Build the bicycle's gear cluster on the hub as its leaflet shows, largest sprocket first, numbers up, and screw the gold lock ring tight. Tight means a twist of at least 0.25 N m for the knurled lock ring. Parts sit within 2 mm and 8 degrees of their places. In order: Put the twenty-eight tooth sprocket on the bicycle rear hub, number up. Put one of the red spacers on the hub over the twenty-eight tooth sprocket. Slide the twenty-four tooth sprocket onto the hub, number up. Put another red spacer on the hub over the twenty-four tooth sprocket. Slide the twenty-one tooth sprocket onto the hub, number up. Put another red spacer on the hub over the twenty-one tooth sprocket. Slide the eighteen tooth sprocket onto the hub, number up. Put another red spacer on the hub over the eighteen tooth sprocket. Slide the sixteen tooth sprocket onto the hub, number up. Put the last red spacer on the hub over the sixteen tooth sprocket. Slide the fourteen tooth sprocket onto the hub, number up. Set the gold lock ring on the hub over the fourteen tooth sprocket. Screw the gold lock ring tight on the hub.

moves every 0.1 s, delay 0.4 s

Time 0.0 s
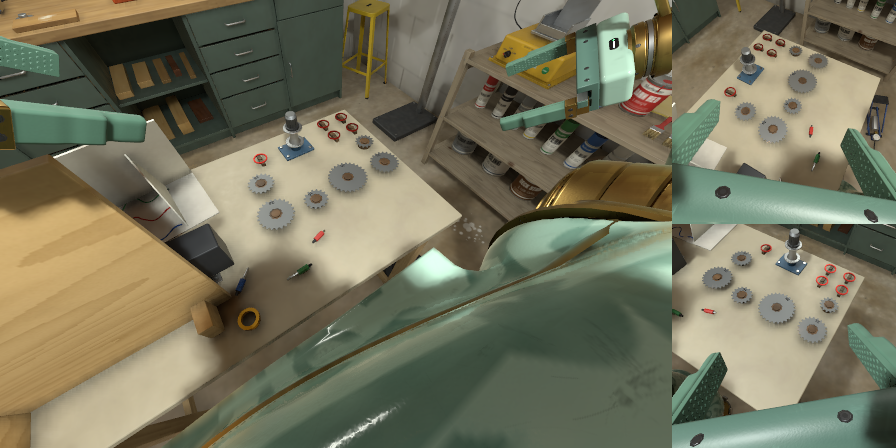C558 R569558346431562536529478593110e613579280 L446530302538560570580516442110e376532223

hold
R500497499e504493495 L500497499
R500490499e510480488 L501489499e501490498
R501481499e514467485 L501480498e503481497
R501474499e514462487 L501474498e503476497
R500472499e512463491 L500473499e503475497
R500475500e509467493 L500475501e503476497
R500477501e507469493 L500478501e503478497
R500482500e506471492 L500483500e502481496
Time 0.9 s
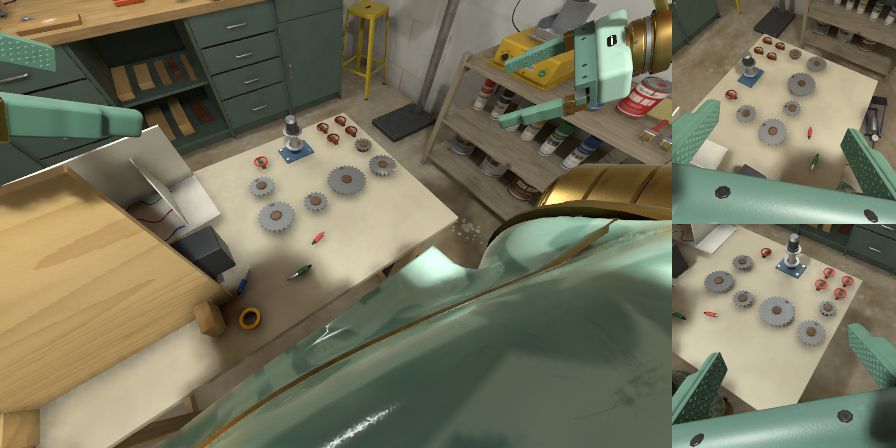C558 R568558347431562536529478593110e615576277 L446530302539560570580516442110e376533223

R499490500e505479491 L499490500e501487496
Re503490494
hold
hold
hold
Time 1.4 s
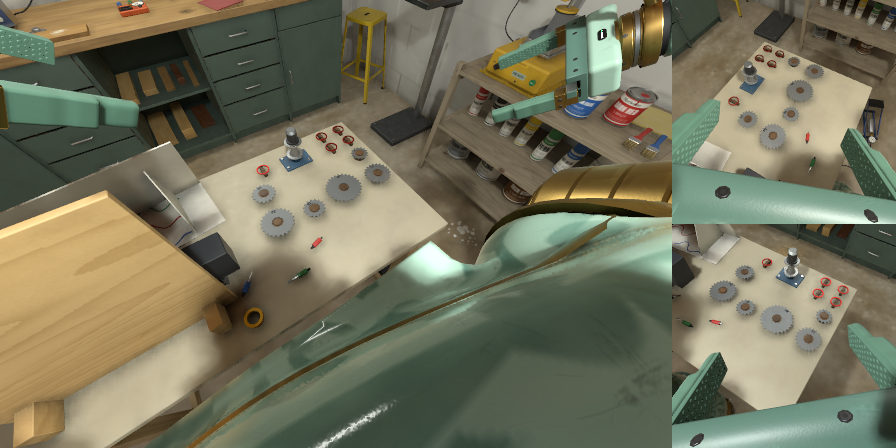C558 R566558349431563536529478593110e618570276 L444530305539560570580516442110e375532224

hold
B500499504
B499496514
B498491528
B498486542
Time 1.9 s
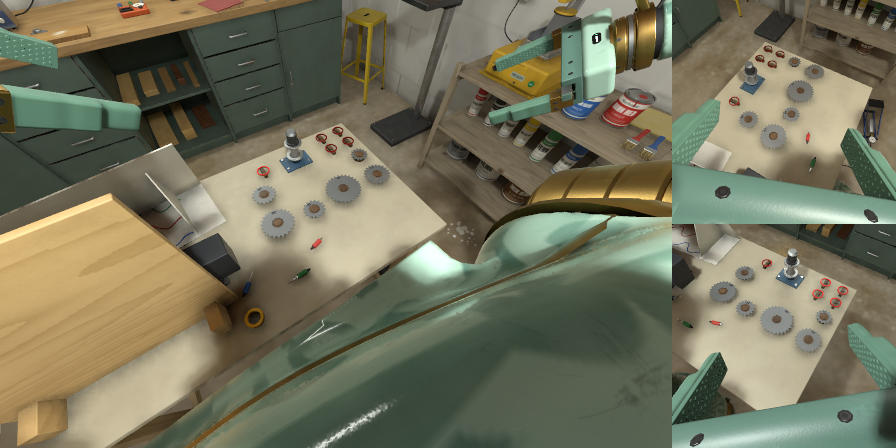C558 R566558350431562536529478593110e619568275 L444531305539560570580515442110e375532224

B498483554
B497480564
B497478570
B497476576
B497476576
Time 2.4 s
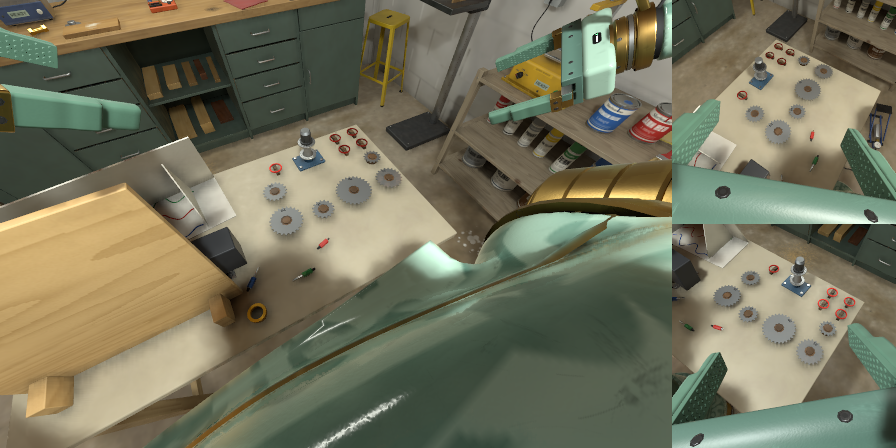C558 R566558350431562536529478593110e619568272 L444530305539560570580516442110e374532226

B497476575
B497478569
B497481560
B498484551
B498488537
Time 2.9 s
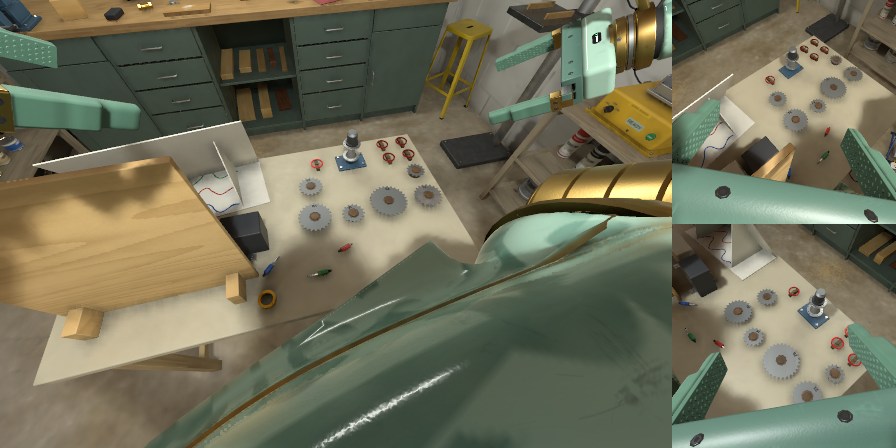C558 R566558350431562536529478593110e619568271 L444530305538560570580516442110e374532227

B498492524
hold
hold
hold
hold
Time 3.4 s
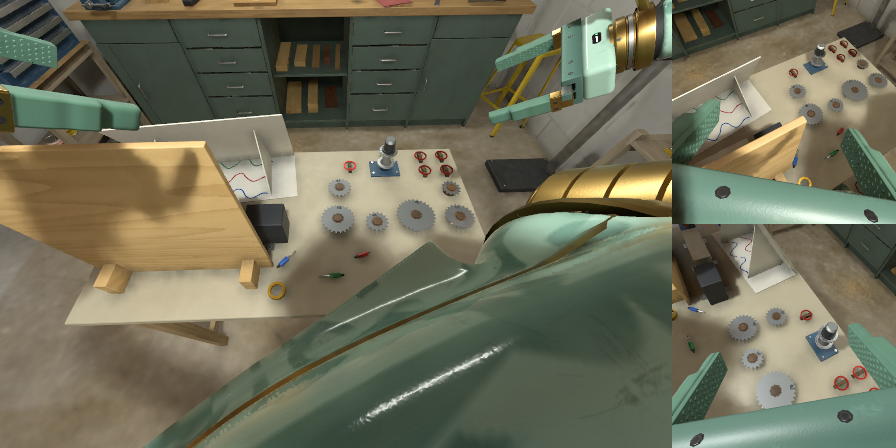C558 R566558350431563536529478593110e619568274 L444531305538560570580515442110e375532225

hold
hold
hold
hold
hold
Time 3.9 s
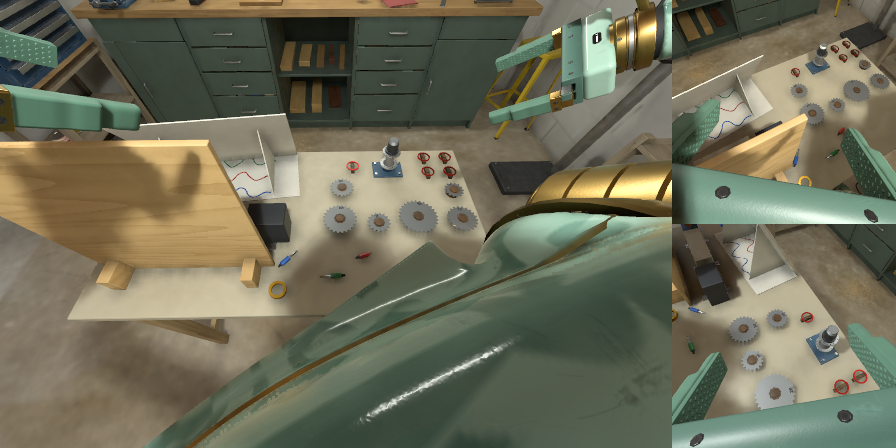C558 R566558350431562536529478593110e619568275 L444530305539560570580516442110e375532224

R497499501501499500500
R493499503503497501500
R488498505505495502500e500498504
R484498506506493503500e502496502
R480497507508492503500e501496505
R476496508509491505500e500498507
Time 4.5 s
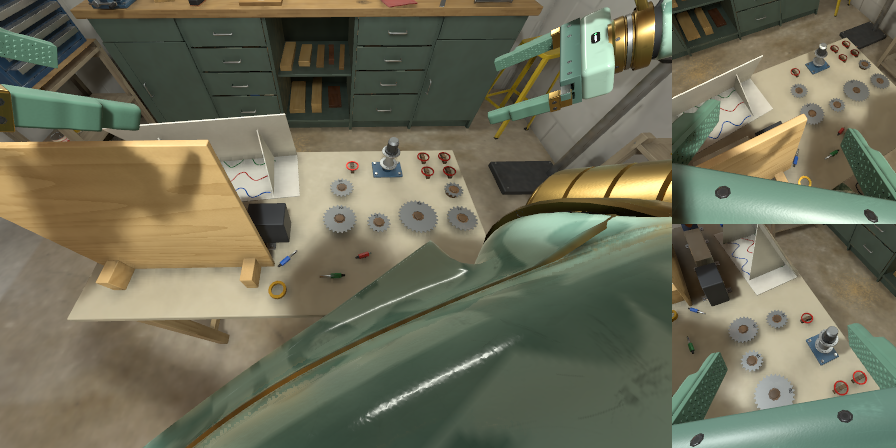C558 R565558350431562536529478593110e619568275 L444530305538560570580516442110e375532224

R471495509511491506500e500497508
R468494510512491508500e500497509
R465492510512491510500e500496511
R464492510512492511500e499496512
R464492511513494512500e499495512
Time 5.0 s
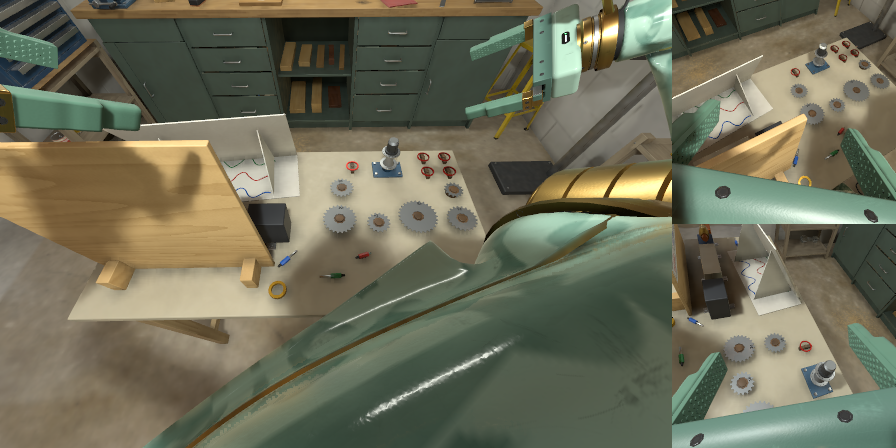C558 R556557353423554534518468593110e619567278 L444531305538560570580516442110e375532224

R465492512512496514500e499494512
R466493514511499515500e499494512
R469496517509503514500e499493513
R474501519508507513500e498494513
R479507522506510511500e498494513
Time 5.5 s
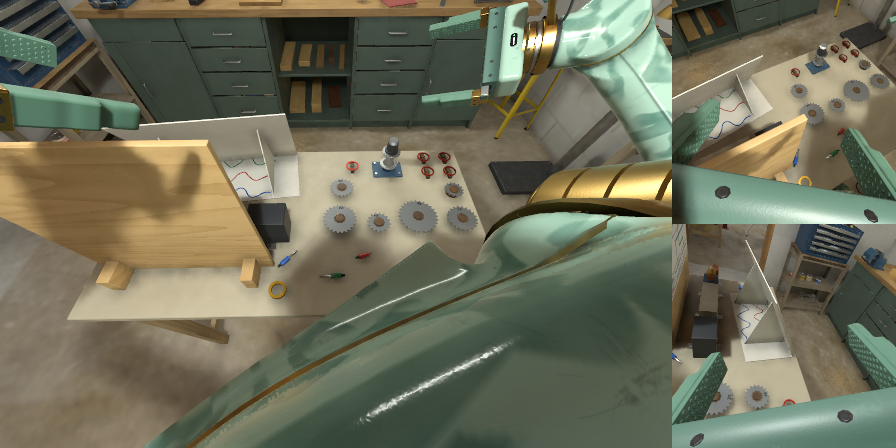C558 R536553360410530531512449585110e619564284 L444530305538560570580516442110e375531224

R485515525503514508500e497493514
R490523526501517505500e497492514
R493531524499519502500
R492537520496519498500e494491519
R489540512492517496500e493487523
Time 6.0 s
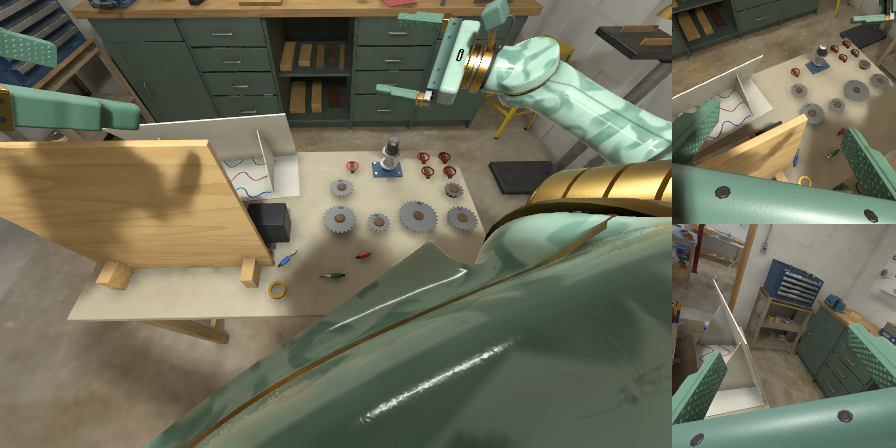C558 R521554370409504542532442575110e618560292 L444530305538560570580516442110e375532224

R487542504490515493500e491484526
R490543497489514490500e489482527
R499544492489514486500e489479525
R510545490490514482500e490478522
R522543489491514478500e489476520
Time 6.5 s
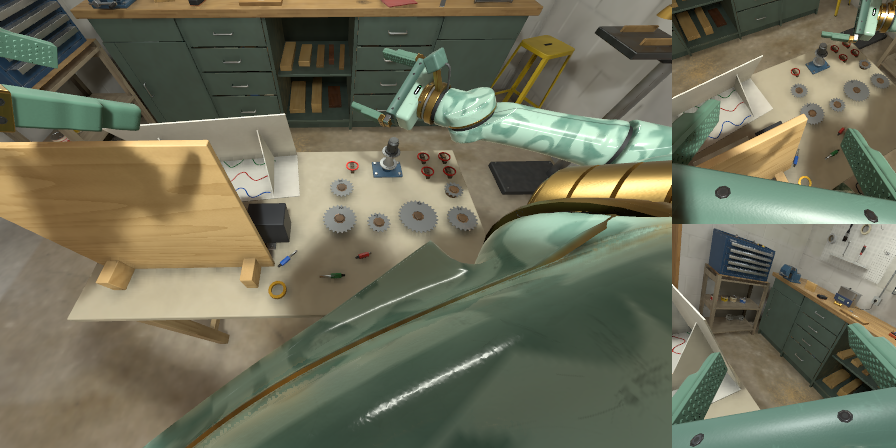C558 R516572380427509567553446565110e616556301 L444530305538560570580516442110e375532224

R532540488492514475500e491475516
R540535486494514474500
R546527486496513473500e493476512
R550521486496511473500e493473510 Le499499500
R550513487497510475500e495476506 Le499499499
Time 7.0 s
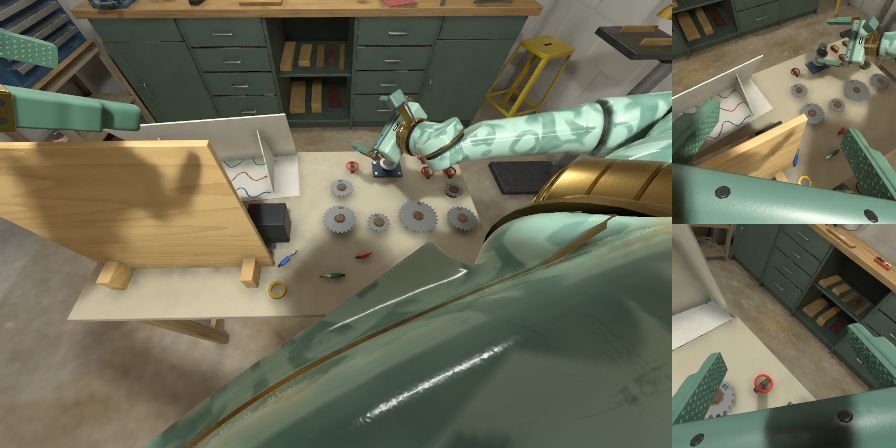C558 R520595376453540579552441561110e611546313 L444531305538560570580516442110e375532224

R547506488498509477500e498482501
R544502489498508479500e497484501
R537498491499507482500e499488500
R530496493500505485500e499493499
R523496494500504488500e501494499
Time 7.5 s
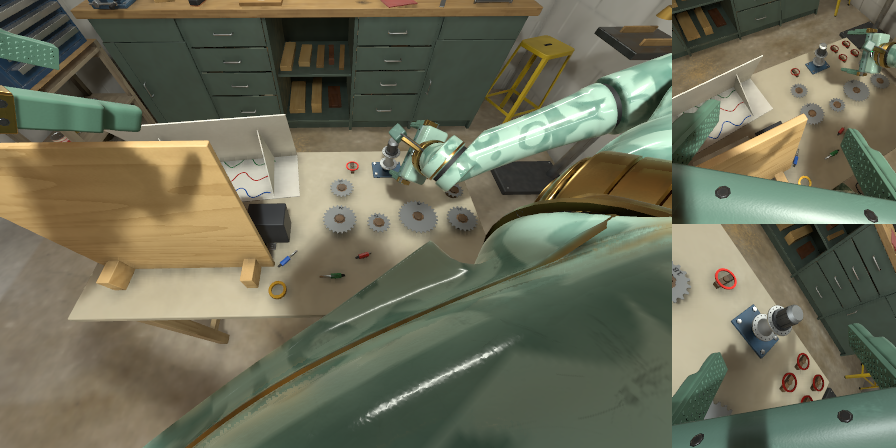C558 R542607369489557581535426557110e607534318 L444531306539560570580516442110e375532224

R516496496500503492500e502496498
R508497498500502496500e501499499
R503498500
R501500500
hold
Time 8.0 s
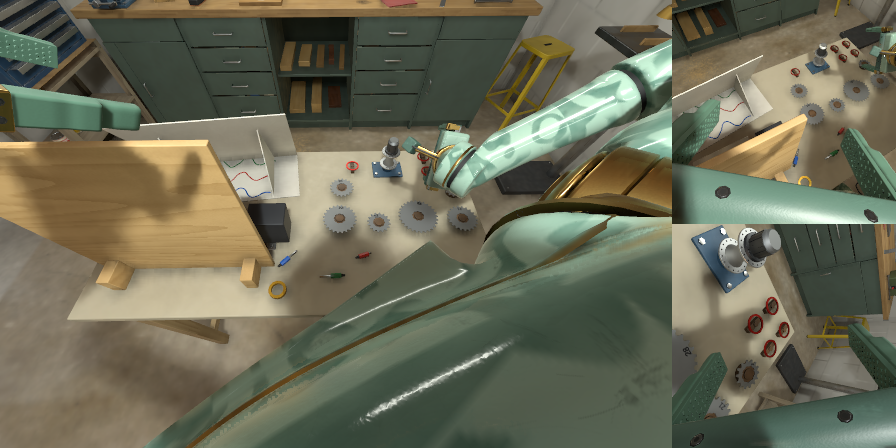C558 R561606364517558580515418556110e606526318 L444530305539560570580516442110e375531224

hold
R497507490500502500460
R495517480500504500460
R493525472500506500460
R491530468500506500460
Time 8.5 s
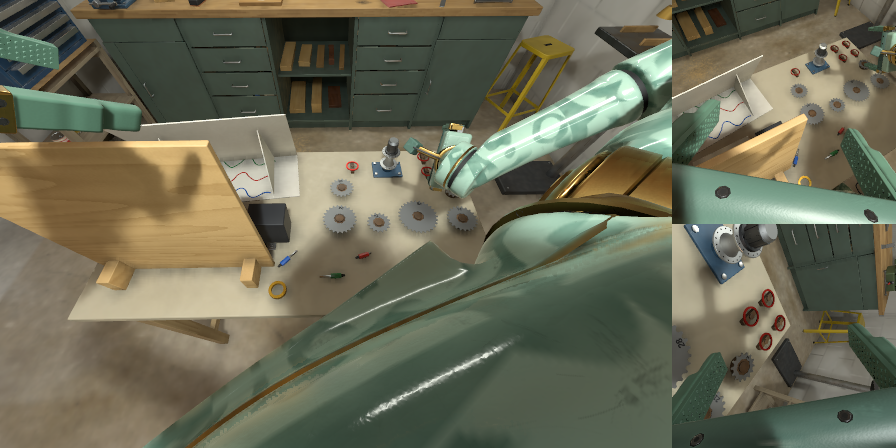C558 R563606364519557580513418556110e606526318 L444531306539560570580516442110e375531224

R490534465500507500464
R490535466500507500500
R490537467500507500500
R491538470501507500500
R492538475500507500500
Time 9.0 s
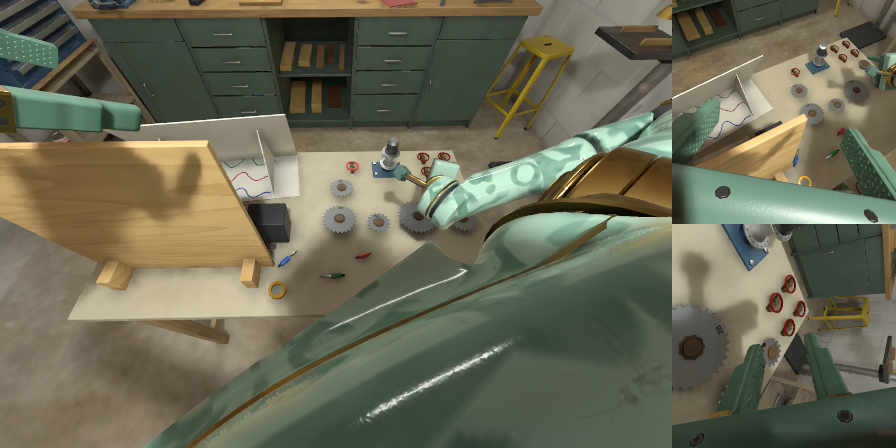C558 R559617351526558577518418555030e610550313 L444531305538560570580516442110e375531224

R493536480500506500500
R494529486
R496521490500501501500
R498511495
hold
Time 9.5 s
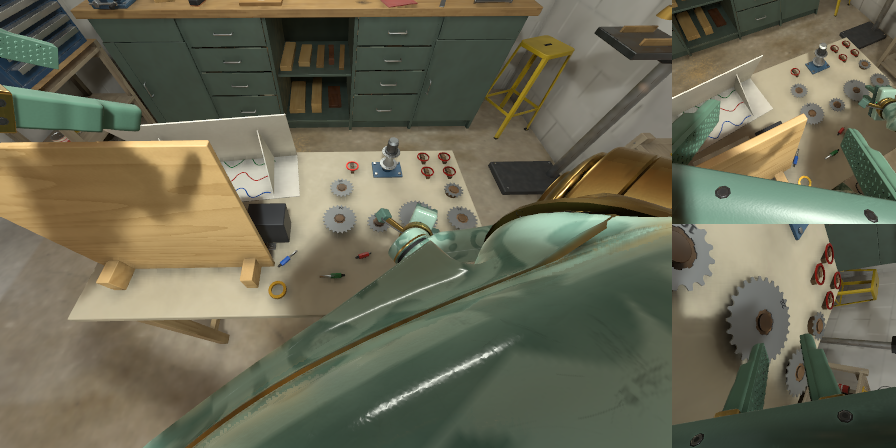C558 R554637336536557573525418552030e604582297 L444531306538560570580516442110e375531224

hold
R500500500
R501501500
R502506503
R503510506
R504512508
